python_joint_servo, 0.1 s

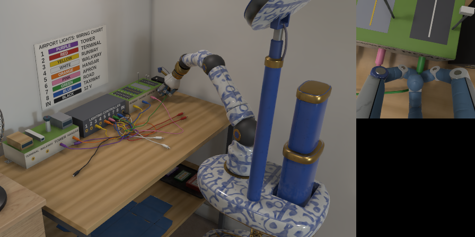R joints 28 52 -9 61 37 50 57, 692 -292 24, 49 11 -86, -25 -93 -26, 9, tips 0 -4 131, 6 12 129, 17 -10 95. Torso joints 394. Base. Camera -514 1360 960, 49 -74 -46, -82 -57 4
arm.servo_j([0.482, 0.913, -0.157, 1.058, 0.646, 0.879, 0.994])
arm.gripper.move(0.009)
arm.move_thumb(0.000, -0.004, 0.131)
arm.move_index(0.006, 0.012, 0.129)
arm.move_middle(0.017, -0.010, 0.095)
torso.move(0.394)
base.move(0.000, 0.000, 0.000)

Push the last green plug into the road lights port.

arm.servo_j([0.485, 0.904, -0.155, 1.073, 0.646, 0.877, 0.985])
arm.gripper.move(0.007)
arm.move_thumb(0.000, -0.002, 0.130)
arm.move_index(0.008, 0.007, 0.129)
